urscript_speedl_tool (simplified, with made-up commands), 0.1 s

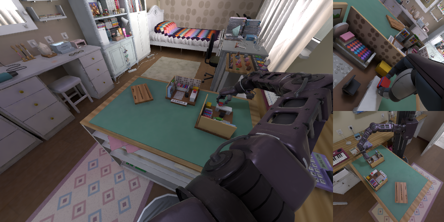R 325 443 494, -1 100 1, -89 -1 45, 10, tips 13 23 104, 13 54 105, 6 38 53, -8 36 47, -18 35 43. Base. Head -38 46. Camera 529, 0 72 69, 100 0 0

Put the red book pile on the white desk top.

speedl(in_tool([0.002, -0.002, 0.013, 0.05, 0.03, -0.09]), a=5)
rq_move(255)
set_thumb([0.000, 0.000, 0.000])
set_index([0.000, 0.000, 0.000])
set_middle([0.000, 0.000, 0.000])
set_ring([0.000, 0.000, 0.000])
set_little([0.000, 0.000, 0.000])
set_base([0.000, 0.000, 0.00])
set_head([0.00, 0.00])
